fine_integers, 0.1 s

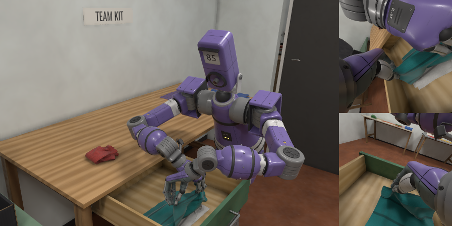R 412 64 782, -33 7 -94, 3 100 6, 0, tips 12 42 125, 21 50 125, 3 53 127, -13 47 122. L 578 51 801, 30 3 -95, 0 100 3, 0, tips 14 -40 125, 22 -52 126, 8 -49 125, -12 -47 121. Base. Camera 1343 557 1491, -77 -54 -35, -58 81 3
41169,6424,78164,-274,-28011,-975,0,1160,4175,12452,2093,4958,12536,323,5287,12685,-1253,4682,12183,57845,5110,80130,6,28320,488,0,1440,-4041,12541,2166,-5204,12617,780,-4896,12535,-1231,-4715,12141,0,0,0

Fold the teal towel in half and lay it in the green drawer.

41168,4932,77400,-242,-28107,-1188,0,1962,7741,10569,1868,3055,11539,486,3845,11934,-1261,4802,12197,57876,3318,79213,-167,28356,1376,0,1980,-7812,10588,1893,-2942,11530,467,-3849,11941,-1226,-4705,12112,0,-10,-1
